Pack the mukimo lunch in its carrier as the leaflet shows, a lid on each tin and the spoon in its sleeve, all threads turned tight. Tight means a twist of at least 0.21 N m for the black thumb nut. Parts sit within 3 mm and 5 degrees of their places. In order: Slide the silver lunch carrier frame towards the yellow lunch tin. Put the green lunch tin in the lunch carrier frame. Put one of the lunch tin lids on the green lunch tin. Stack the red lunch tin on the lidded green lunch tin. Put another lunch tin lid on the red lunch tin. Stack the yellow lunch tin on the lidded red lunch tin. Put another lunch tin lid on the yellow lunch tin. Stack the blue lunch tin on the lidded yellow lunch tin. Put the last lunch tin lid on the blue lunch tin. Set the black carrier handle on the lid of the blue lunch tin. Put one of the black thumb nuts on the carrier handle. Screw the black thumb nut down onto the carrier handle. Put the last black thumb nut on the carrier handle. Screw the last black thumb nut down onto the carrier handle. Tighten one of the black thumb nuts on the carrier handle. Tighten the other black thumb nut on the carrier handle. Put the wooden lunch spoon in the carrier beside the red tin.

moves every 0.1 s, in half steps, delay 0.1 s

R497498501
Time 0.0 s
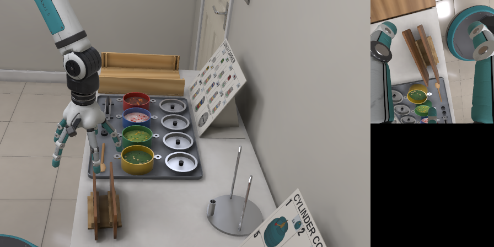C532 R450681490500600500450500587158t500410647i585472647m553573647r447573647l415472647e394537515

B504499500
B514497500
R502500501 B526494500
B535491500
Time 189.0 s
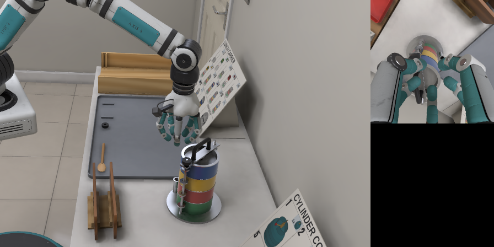C532 R510681516500600500512500599039t500472646i527492646m517523646r484521646l473491646e416581534

R429510583502520501500
R432520585502520501500
R437530586502520501500
R439536585502520501500
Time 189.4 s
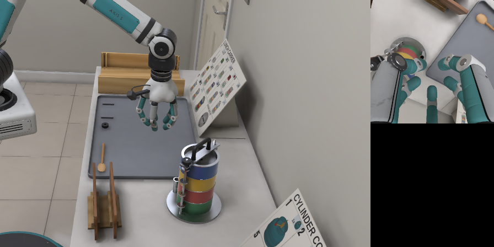C532 R495683535501600500528500596040t500472646i527492646m517523646r483522646l473491646e404574540

R445542584502518501500
R449546584500518500500
R451550585500518500500
R451552585502516501500
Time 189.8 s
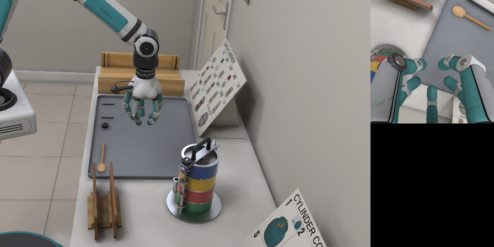C532 R483692553501600500541500591040t500472646i527492646m517523646r483522646l473491646e399572545

R452554583502516501500
R453554581502516501500
R453554581502516501500
R453554581502516501500
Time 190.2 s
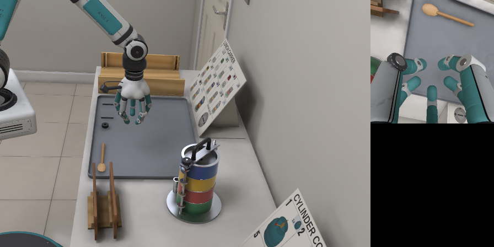C532 R473704572500600499552500585040t500472646i527492646m517523646r483522646l473491646e400573551

R453554581503514499500
R452552583501514498500
R450552582500514500500
R450552582502514501500
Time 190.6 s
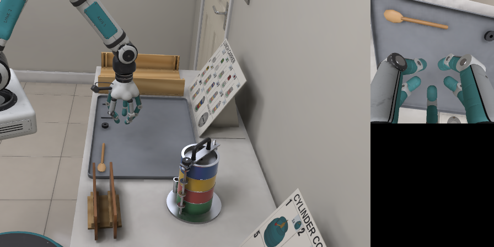C532 R464714587500600500561500580040t500472646i527492646m517523646r483522646l473491646e403576560

R450550582503514499500
R450550582503514499500
R450550582503514499500
R454550580502514501500
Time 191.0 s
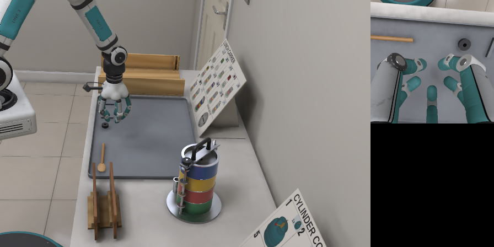C532 R452727608500600499570500572040t500472646i527492646m517523646r483522646l473491646e406581572

R459546567502512501500
R468540551502508501500
R482522527503504499500
hold
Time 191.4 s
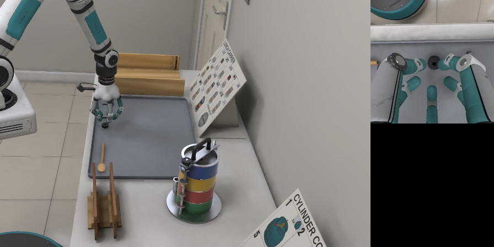C532 R443738623500600499576501565040t500472646i527492646m517523646r483522646l473491646e408588584

hold
hold
hold
hold
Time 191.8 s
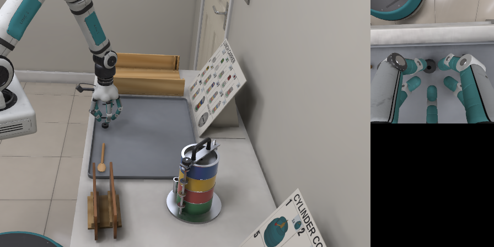C532 R443739624501600500576500565040t500472646i527492646m517523646r483522646l473491646e408588585

hold
R500498496
hold
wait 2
R500514493
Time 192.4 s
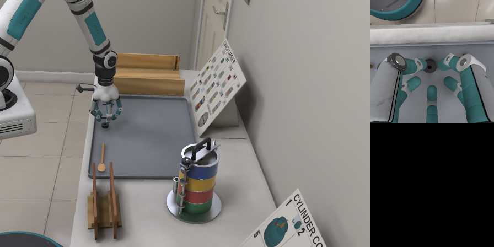C532 R443739624501600500576500565040t500472646i527492646m517523646r483522646l473491646e408588585

R500532488
R502538489
R500532496
R499520497
